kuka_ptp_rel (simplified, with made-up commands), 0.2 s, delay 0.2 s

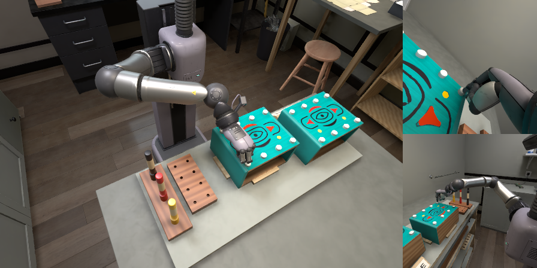R joints 122 44 72 102 -116 -58 72, 598 -82 164, 32 9 -94, 95 -1 33, 0, tips 18 37 67, 14 43 105, 5 37 62, -9 34 55. Torso joints 708. Base. Camera 800 -374 708, -50 33 -80, 49 87 4

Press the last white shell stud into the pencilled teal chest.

PTP_REL {A1 3.76, A2 1.87, A3 1.93, A4 4.51, A5 5.04, A6 -5.55, A7 -0.66}
SET_torso({t1 -1.1})
